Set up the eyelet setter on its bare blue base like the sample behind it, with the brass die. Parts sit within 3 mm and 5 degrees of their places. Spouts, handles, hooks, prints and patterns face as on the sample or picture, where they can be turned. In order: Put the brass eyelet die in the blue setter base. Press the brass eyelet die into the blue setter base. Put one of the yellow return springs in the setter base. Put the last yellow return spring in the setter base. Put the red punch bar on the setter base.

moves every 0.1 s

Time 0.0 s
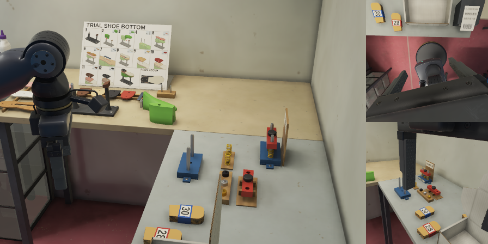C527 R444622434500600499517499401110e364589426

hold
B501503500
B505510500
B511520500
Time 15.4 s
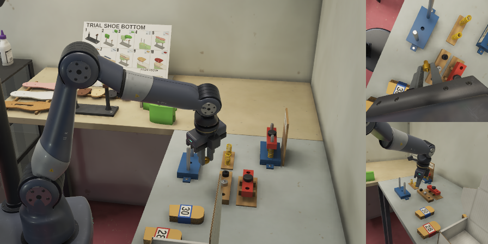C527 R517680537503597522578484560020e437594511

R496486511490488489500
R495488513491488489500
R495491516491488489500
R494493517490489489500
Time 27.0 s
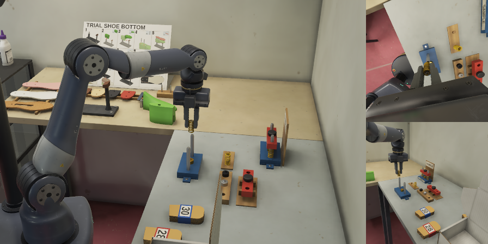C527 R507672574500600500599500485018e438598528

hold
R500500499
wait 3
R500500500
R501501500
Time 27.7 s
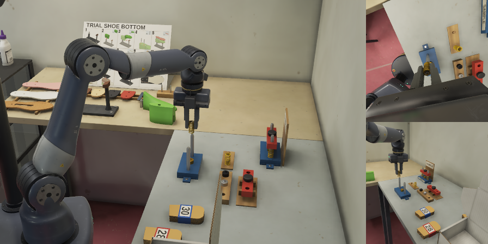C527 R507672574500600500599500485018e439598528

R502502500
R501503499
R500506499
R500510499
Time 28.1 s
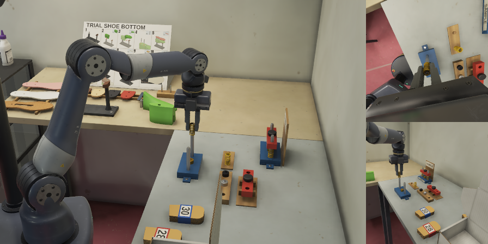C527 R508675574500600500599500485018e439598529

R500516499
R500523499
R499530499
R499532499500501500500
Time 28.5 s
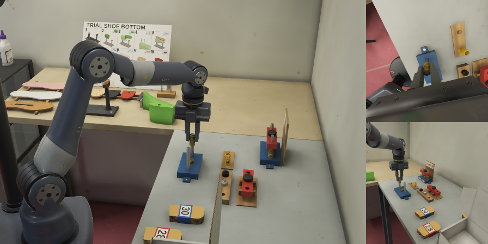C527 R508686574500600500599500485018e441600530

R500528499
R500521499
R499513499
R500507499500500500513
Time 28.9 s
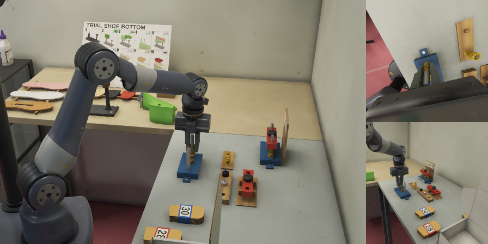C527 R508694574500600500599500485018e444601532

hold
hold
R499499499
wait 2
R499493499501500500509
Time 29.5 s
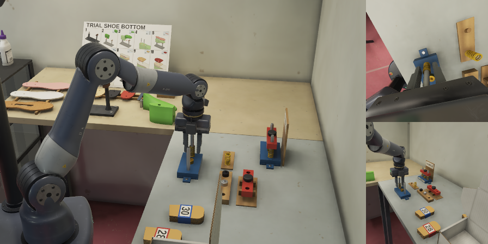C527 R508695574500600500599500485031e444602532

R499485499
R499474499
R500464500
R502457499
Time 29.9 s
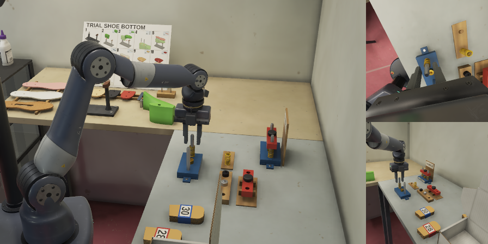C527 R508684574500600500599500485031e442600530

R506457498
R519469494500499500500
R532484491
R540503490
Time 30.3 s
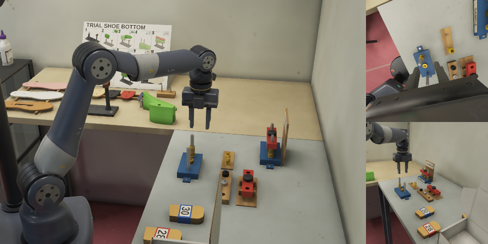C527 R516671572500600500599500485040e445601530

R542515490
R541522491
R537524491500500499500
R526525493
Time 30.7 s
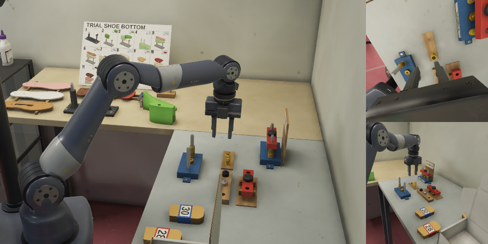C527 R534680569499600500599501485040e459611532

R513523496
R504518498
R500512499
R499506500
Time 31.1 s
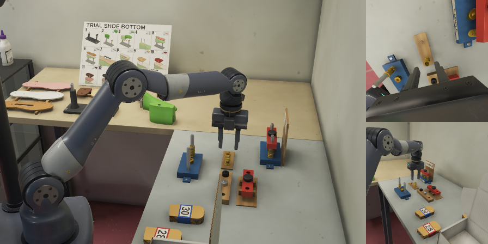C527 R537688568500600500599500485040e462614533

R499504500
hold
R499500499
hold
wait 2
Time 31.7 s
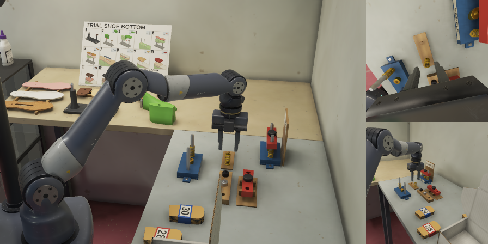C527 R537689568500600500599500485040e463615533

R499505499
R499511499
R499515499
R500517499500500500491
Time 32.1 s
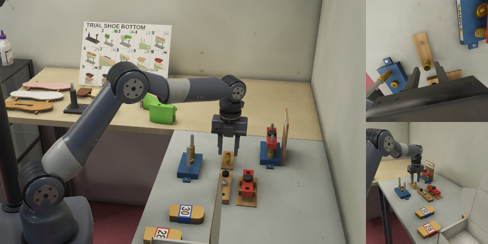C527 R537694568500600500599500485039e463615533

R500515499
R499510499
R499504499
R499501499
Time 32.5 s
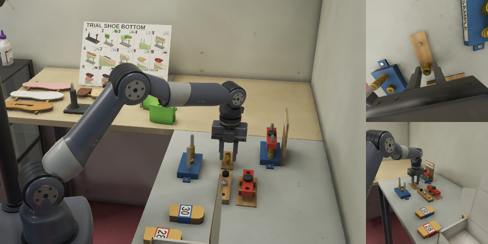C527 R537698568500600500599500486031e464617534

hold
R499499499500500500469
hold
hold
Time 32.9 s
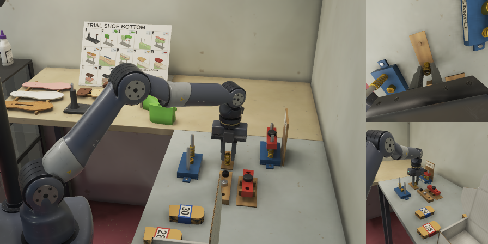C527 R537699568500600500599500486019e464617534

hold
hold
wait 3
R499490499
R498480499
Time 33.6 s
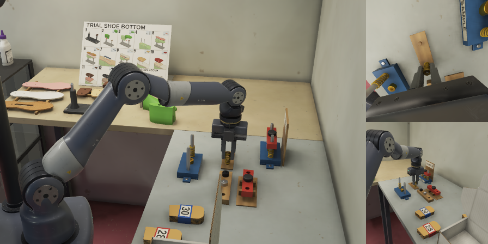C527 R537696568500600500599500485018e464616534

R493470496
R486465493
R475466488
R465471484
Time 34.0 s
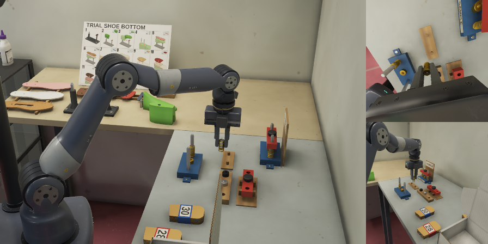C527 R529683564500600500599500485018e457609530

R461473482
R461473482
R462474483
R463476483
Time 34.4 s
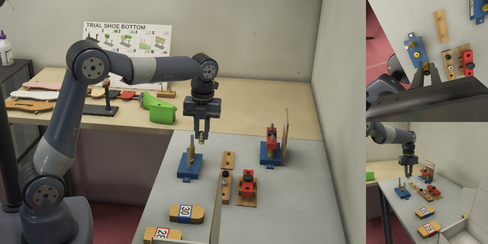C527 R513672557500600500599500485018e440597522

R469484485
R478494489
R489503495
R496507498
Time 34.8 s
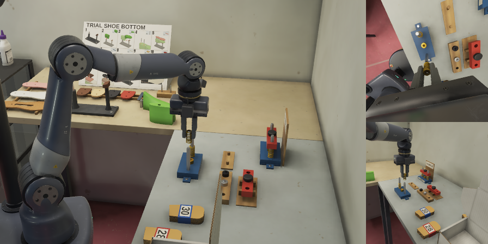C527 R505670553500600500599500485018e431593518

R500507499
R500505499
hold
hold
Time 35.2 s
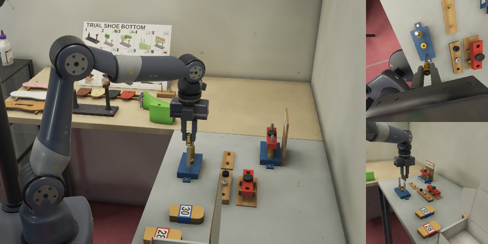C527 R505672553500600500599500485018e432593518

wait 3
R499502500
R498505500
R498508499
R499510499
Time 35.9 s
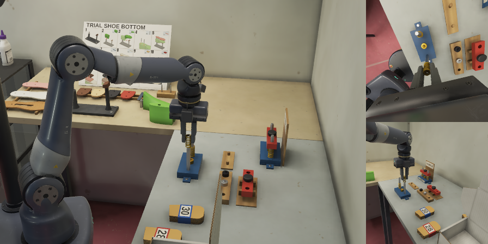C527 R504674553500600500599500486018e432593518

R500516499
R500524499
R500530499
R499532499
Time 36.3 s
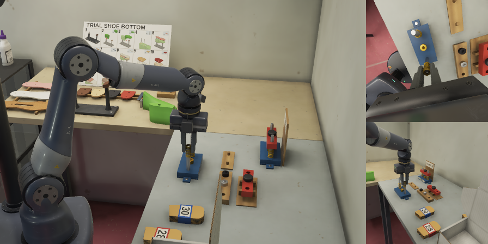C527 R505684553499600500599501486018e435594520

R500528499
R500522499
R500514499
R500507499500500499513
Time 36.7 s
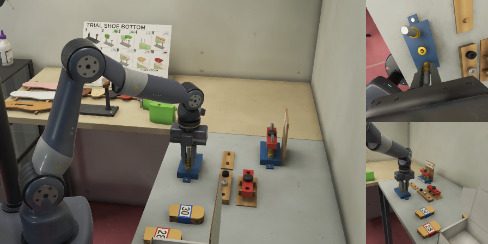C527 R505694553500600500599500486018e438596521

hold
R499500500
hold
hold
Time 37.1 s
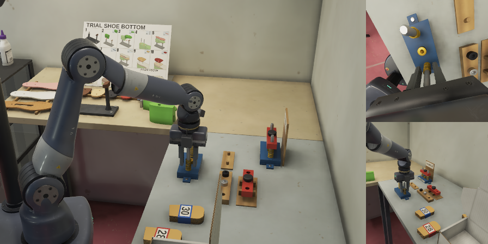C527 R505695554500600500599500486031e438596522

R500499499
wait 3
R499493499500500500521
R499485499
R500472499
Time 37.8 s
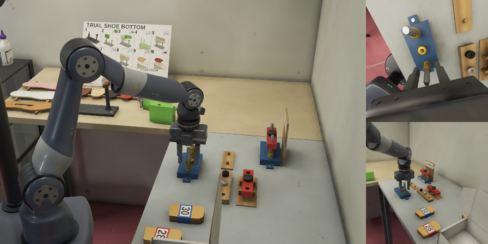C527 R505692553500600500599500486046e437595521

R500461499
R503452498
R509453494
R523467487
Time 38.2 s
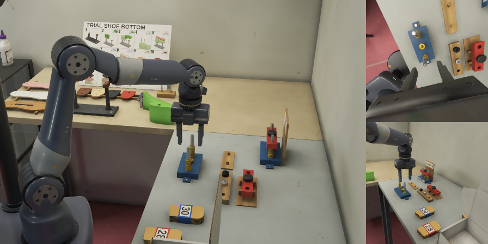C527 R507673552501600500599499486052e433593518

R537485481
R545502477
R546511476
R546515476
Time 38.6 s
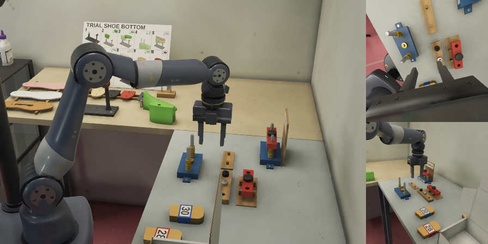C527 R524671544500600500599500485052e446599519

R546516475
R545516476
R542516478500501499500
R530520484
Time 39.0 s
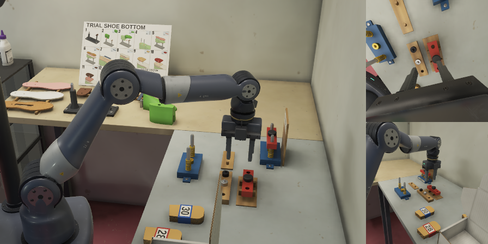C527 R544678534500600500599500485052e463610517

R517524490
R507519496
R501512498
R499507499
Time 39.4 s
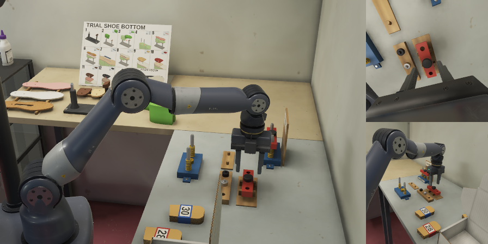C527 R549687532500600500599500485052e467614517

R499504500
hold
R499500500
hold
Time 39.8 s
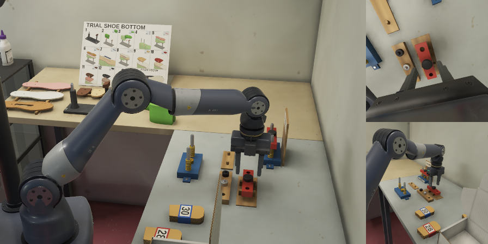C527 R549688532500600500599500485052e467614517

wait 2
R499506500
R500513501500499500500
R500517501
R499518500500500500491
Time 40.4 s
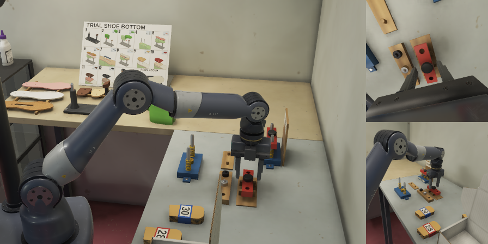C527 R549693532500600500599500486052e469616517

R498516500
R499511500
R499505499
hold
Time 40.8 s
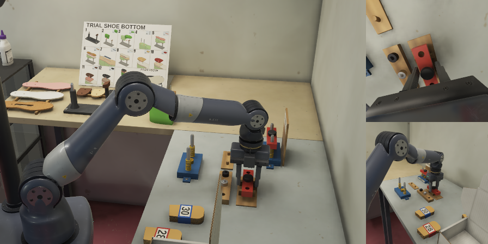C527 R549698532500600500599500485043e470617518

hold
R500499500501500500460
R499499500501500500460
R499499499500500500460
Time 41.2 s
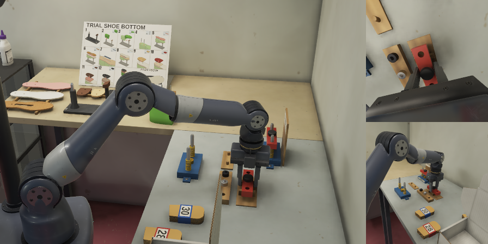C527 R549698532500600500599500485032e470617517

hold
hold
hold
R499490499
R498480500
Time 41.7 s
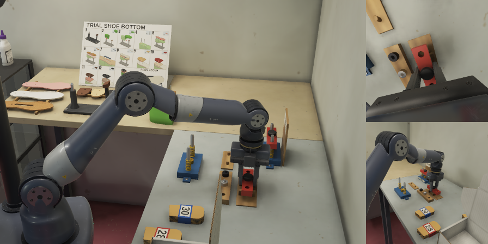C527 R549696532500600500599500485032e469617517

R492469506
R483465512
R472469520
R463477526
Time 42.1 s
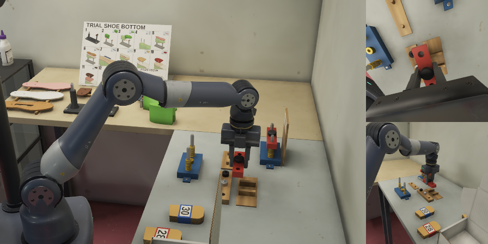C527 R540684539500600500599500485032e462610519

R460481529
R460482529
R459482530
R459482529
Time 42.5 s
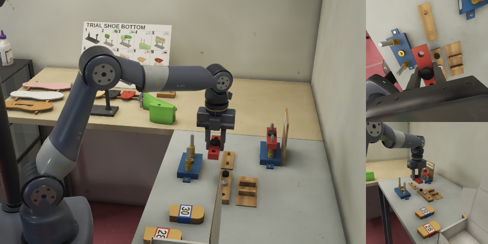C527 R523677552500600500599500485032e448601522

R459482529
R461483528
R468490522
R477498515
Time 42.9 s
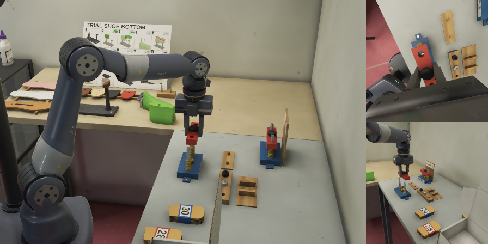C527 R508673563500600500599500485032e437596523

R488504508
R496507502
R500506499
R500503499
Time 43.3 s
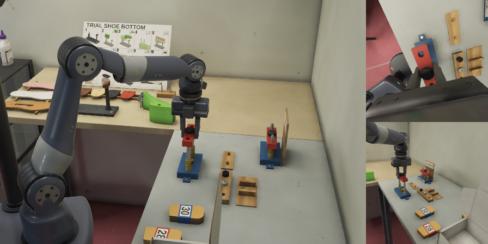C527 R506676564500600500599500485032e435595523

hold
R500499499
hold
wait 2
R500500499500499500500
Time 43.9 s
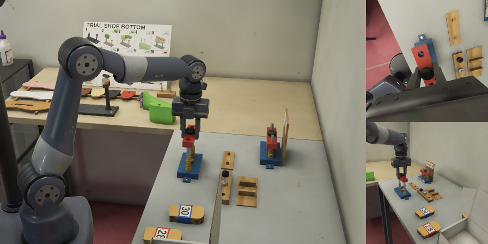C527 R506676564500600500599500485032e436596523

R500503499
R500505499
R500506499
R499510499
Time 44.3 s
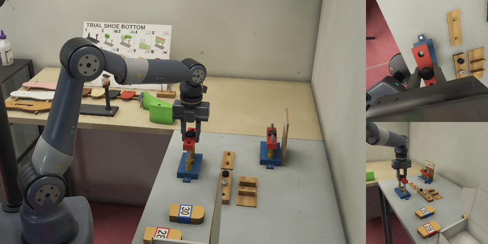C527 R506679564500600500599500486032e437596524

R499514499
R500517499
R500517499
R500513499
